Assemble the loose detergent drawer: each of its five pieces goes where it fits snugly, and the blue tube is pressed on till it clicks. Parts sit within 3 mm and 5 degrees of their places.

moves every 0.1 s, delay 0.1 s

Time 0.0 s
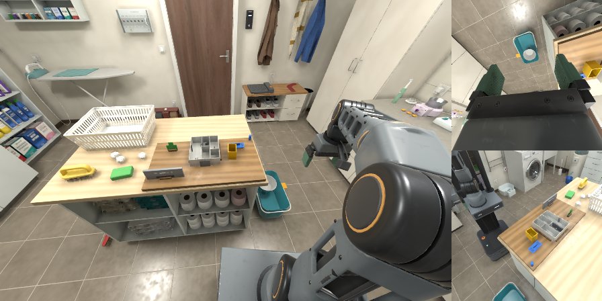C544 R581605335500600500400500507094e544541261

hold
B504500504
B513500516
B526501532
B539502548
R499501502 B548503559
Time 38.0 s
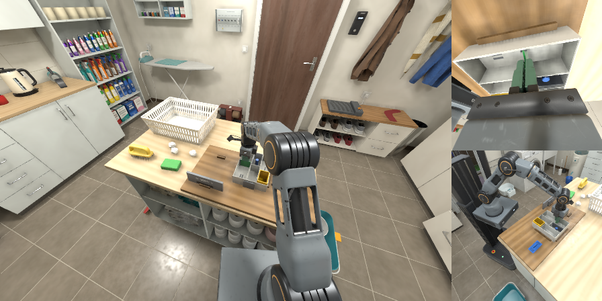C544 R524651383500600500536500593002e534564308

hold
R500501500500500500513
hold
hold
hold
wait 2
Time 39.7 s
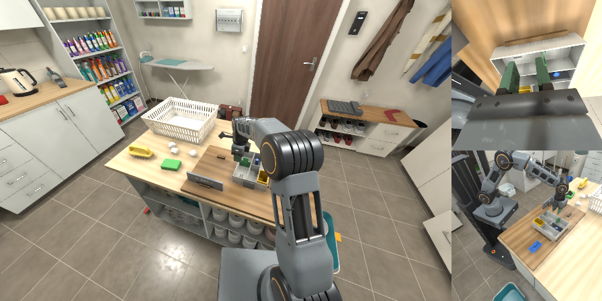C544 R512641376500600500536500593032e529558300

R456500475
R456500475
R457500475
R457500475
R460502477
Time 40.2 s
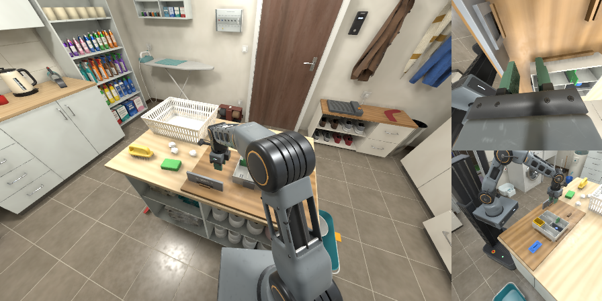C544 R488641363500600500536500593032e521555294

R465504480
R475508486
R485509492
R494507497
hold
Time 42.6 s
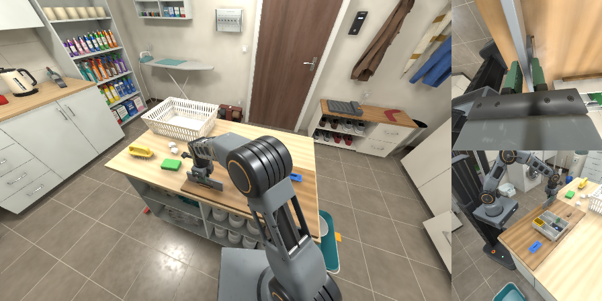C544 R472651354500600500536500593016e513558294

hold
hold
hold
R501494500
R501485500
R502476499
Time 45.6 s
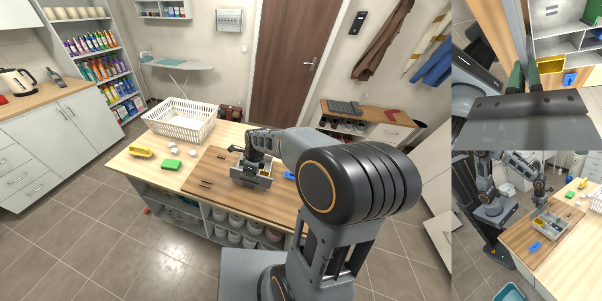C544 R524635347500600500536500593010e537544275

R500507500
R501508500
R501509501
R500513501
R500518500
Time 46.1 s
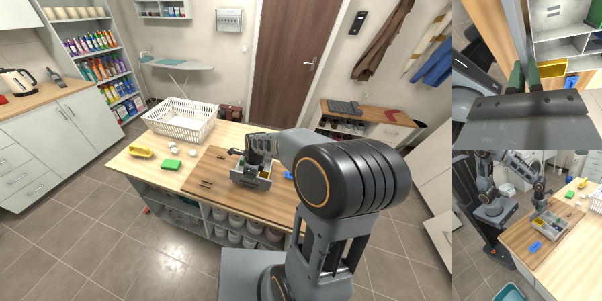C544 R524640347500600500536500593010e536544277

R500522500
R500522500
R500516500
R500510500
hold
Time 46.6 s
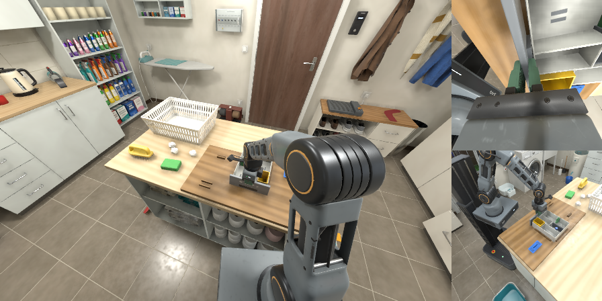C544 R524650348500600500536500593010e535547283

R500501500
hold
hold
R500501500500500500513
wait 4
R500500500
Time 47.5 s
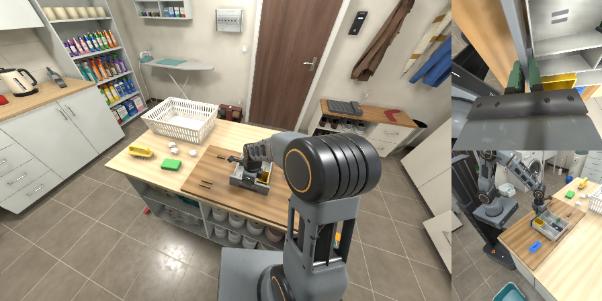C544 R524651348500600500536500593016e535547284

hold
hold
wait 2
R500490500
R502481500
R513479503
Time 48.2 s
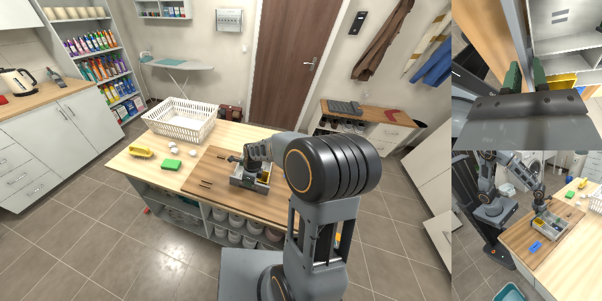C544 R524650347500600500536500593023e535547283

R527484508
R540491512
R548496514
R552499515
R553501515
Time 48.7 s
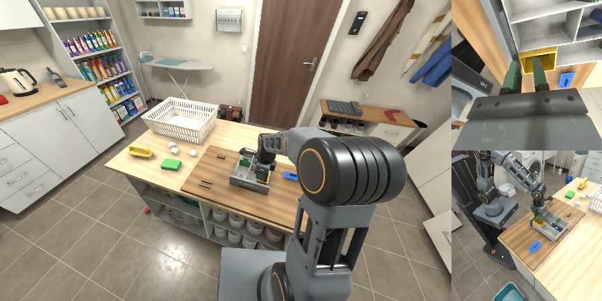C544 R540643352500600500536500593023e540546281

R553501515
R553502515
R553505515
R551509515
R545516514
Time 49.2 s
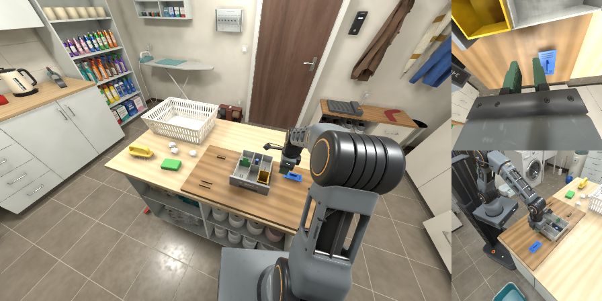C544 R568644360500600500536500593023e550550289

R537521511
R523521507
R511518503
R504511501
hold
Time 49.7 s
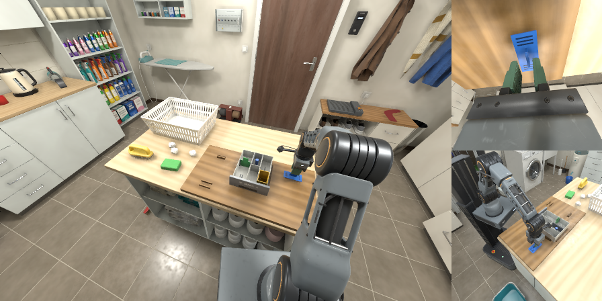C544 R584653364500600500536500593023e558557298

hold
hold
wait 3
R499505501
R499510501
R499514501
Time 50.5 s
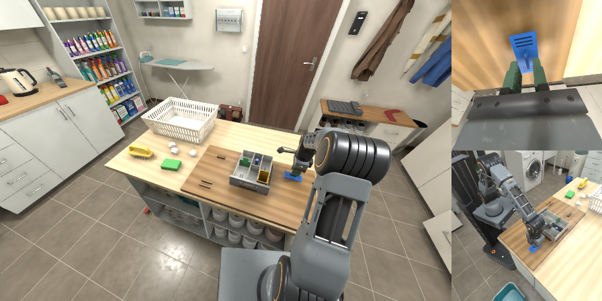C544 R584654365500600500536500593023e559558299

R500514500
R500510500
R500506499
hold
hold
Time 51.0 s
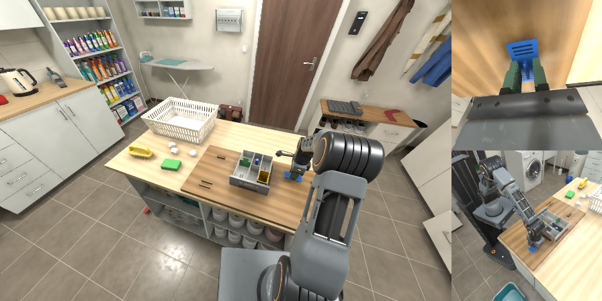C544 R584660365500600500536500593023e560560301

hold
R500500500500500500477
hold
hold
hold
hold
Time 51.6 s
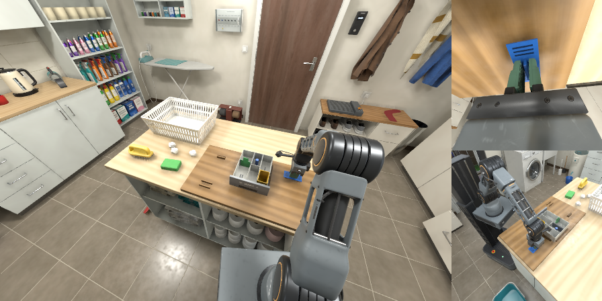C544 R584660365500600500536500593007e560560301

hold
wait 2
R500498500
R500494500
R500489501500497500500
R499485501500492500500
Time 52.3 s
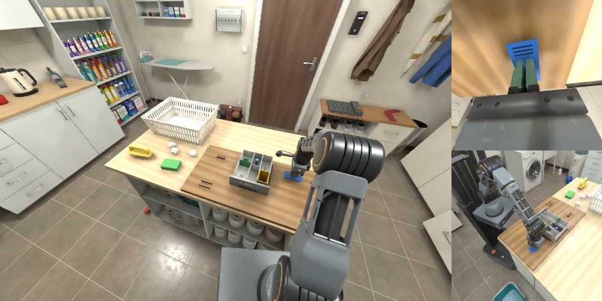C544 R584659364500600500536500593004e559560300

R496482502500486500500
R493480504500483500500
R489480505500481500500
R485482507500480500500
R482486508500480500500
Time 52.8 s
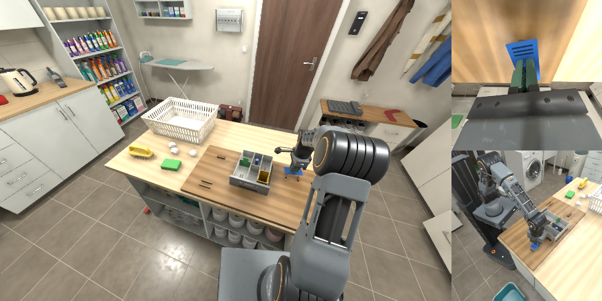C544 R581650366500600500511500599004e557557297

R480489510500481500500
R479492511500481500500
R478494510500480500500
R478497510500481501500
R478497511500481501500
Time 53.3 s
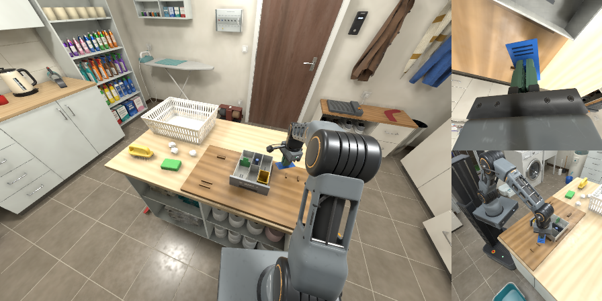C544 R571645371500600500475500597004e552556298

R478499511500480500500
R478500510500481500500
R478500510500481500500
R478500511500481500500
R478499511500480500500
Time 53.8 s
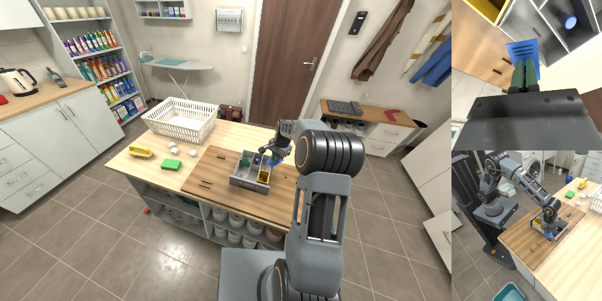C544 R559644377500600500443500582004e548558301

R477500511500480500500
R478501511500481501500
R478502510500481501500
R479503509501482500500
R481505509501483500500
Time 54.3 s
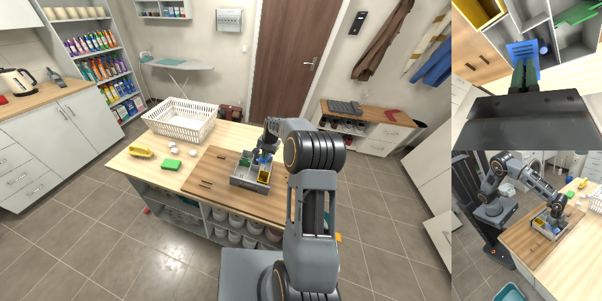C544 R547644383499600500417500556004e543561305

R486506507500486500500
R492507504500490500500
R496505502500494500500
hold
hold
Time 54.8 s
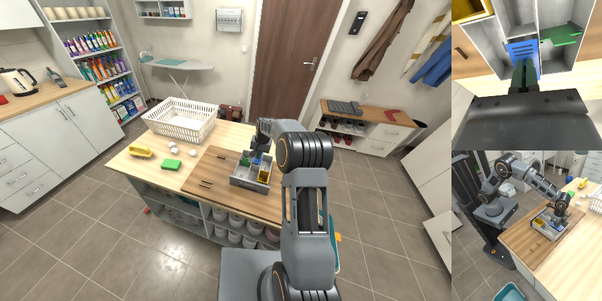C544 R541647386500600500407500536004e541563308

R500500500
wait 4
R500503500
R499506500
R499508500
R500507500
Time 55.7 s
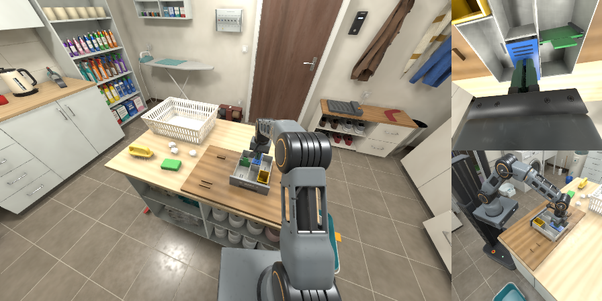C544 R540649386500600500407500536004e541564308

R500506500
R500506500
hold
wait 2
R500501500499499500513
hold
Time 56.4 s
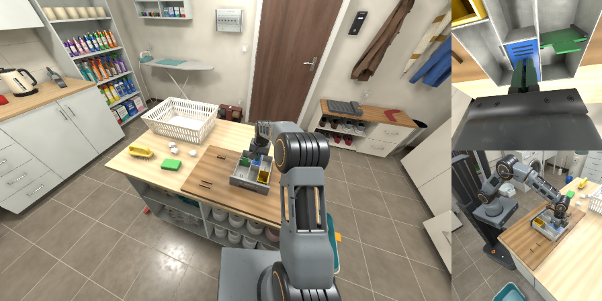C544 R540651386500600500407500536004e541565309

R500501500500500500500
hold
hold
hold
hold
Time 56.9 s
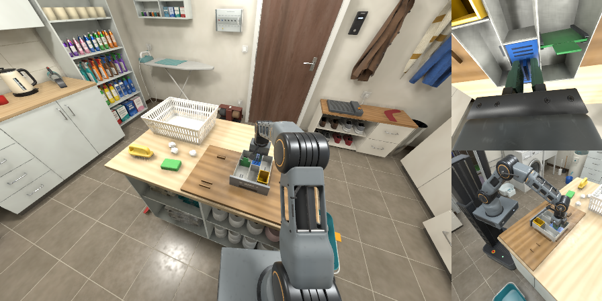C544 R540652386500600500406500535017e541565310

hold
R500490500500500500540
R500478500500500500540
R499464497500500500540
R498456494500500500540
R495453487500500500540
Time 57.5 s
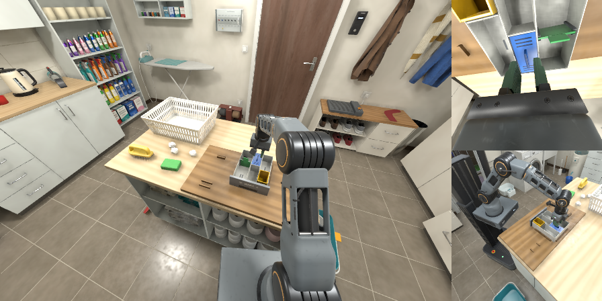C544 R540641385500600500406500535030e541562307

R493455481500500500540
R492463479500500500540
R493473481499500500540
R496486489499500500534
hold
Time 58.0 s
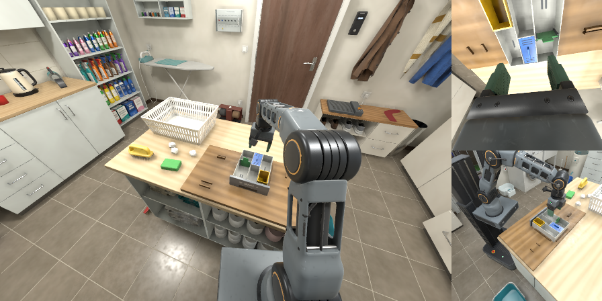C544 R536622376500600500406500535074e539552294

hold
hold
hold
R500500500
hold
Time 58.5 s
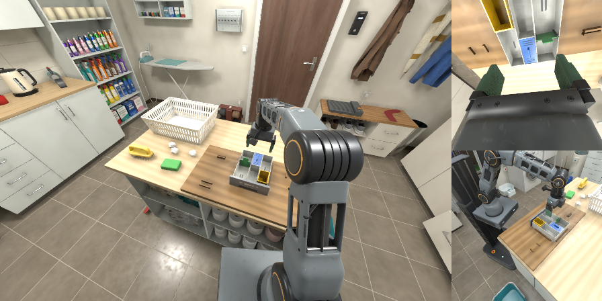C544 R536621376500600500406500535094e539552293

hold
hold
hold
hold
hold
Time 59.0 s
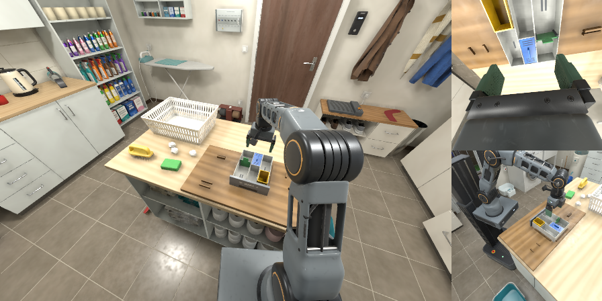C544 R536621376500600500406500535094e539552293

done
